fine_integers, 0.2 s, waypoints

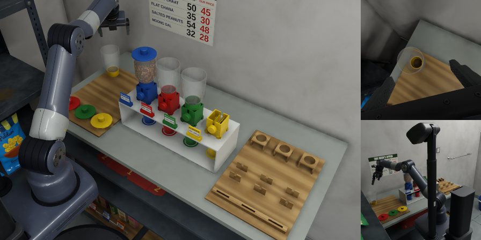R 695 292 271, 31 30 -90, 70 -72 0, 108. Base. Camera -262 -751 1053, 59 42 -69, 58 -81 1
69530,29182,27100,-26990,-10999,-6125,10788,0,0,0

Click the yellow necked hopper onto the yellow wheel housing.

70612,33063,23293,-27008,-10832,-6338,10788,0,-7,0
